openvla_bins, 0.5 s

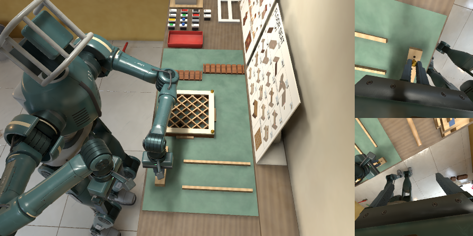R -191 216 939, 2 62 79, -30 76 -58, 110. L -70 215 1263, 3 62 79, -100 -3 6, 13. Base. Camera 2057, -2 -62 -79

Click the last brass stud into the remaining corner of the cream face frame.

128 128 128 128 128 128 255 128 55 173 128 128 128 1 128 128 128
